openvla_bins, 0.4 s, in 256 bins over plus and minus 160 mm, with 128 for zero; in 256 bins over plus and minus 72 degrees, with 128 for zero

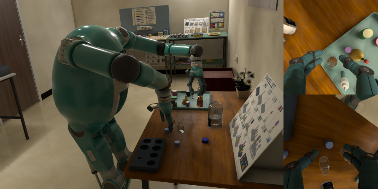R 125 140 1181, 16 80 58, -22 -54 81, 64, tips 0 -41 145, 12 40 147, -12 40 147. L 310 -10 1404, 1 100 8, -56 -7 83, 42, tips 0 30 145, 12 -29 147, -12 -29 147. Base. Camera 587, -8 -94 -34

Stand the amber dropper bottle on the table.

130 112 120 168 169 159 126 128 128 128 128 128 128 128 128 128 147 125 142 152 142 123 84 128 128 128 128 128 128 128 128 128 128 128 128
